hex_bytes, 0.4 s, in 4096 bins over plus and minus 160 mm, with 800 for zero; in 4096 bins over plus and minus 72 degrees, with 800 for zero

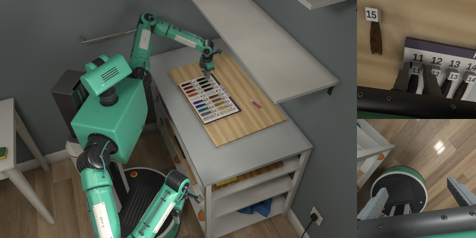R -80 1285 671, 0 100 -1, -29 -1 -96, 110. L 83 1348 1608, -2 100 -1, 39 0 -92, 25. Base. Camera 1389, -5 73 68, 100 7 0

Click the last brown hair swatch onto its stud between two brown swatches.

8008008008008008000008E270C6FE7F8810801B4C800800800
